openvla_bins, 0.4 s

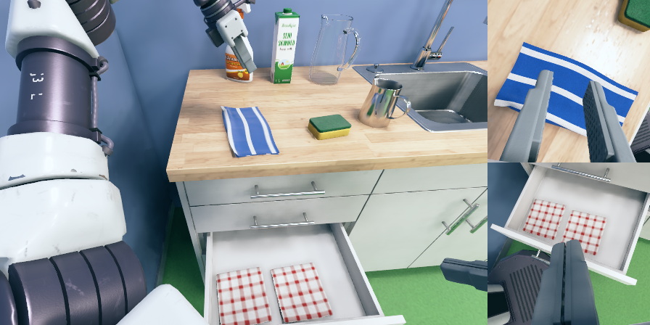R 275 147 331, -43 18 89, 79 -41 46, 0. L 15 -235 595, 47 57 68, 35 58 -73, 30. Head 40 41. Camera 807, 0 -75 -66

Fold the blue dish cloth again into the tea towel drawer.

146 145 116 122 129 122 0 137 125 119 134 145 152 72 128 128
